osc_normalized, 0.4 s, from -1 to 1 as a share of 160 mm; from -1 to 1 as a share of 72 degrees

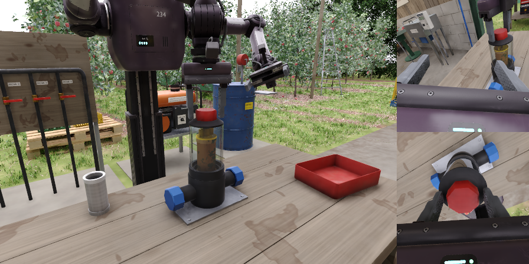R 547 -5 247, 0 0 -100, -28 -96 0, 66. L 486 242 314, 68 -72 -14, -70 -60 -39, 110. Base. Camera 1039 -282 362, -85 44 -28, 46 89 -2

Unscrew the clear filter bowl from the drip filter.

[-0.003, 0.003, 0.002, -0.002, 0.003, -0.002, 0.30, 0.000, 0.000, 0.000, 0.000, 0.000, 0.000, -1.00, 0.000, 0.000, 0.000]
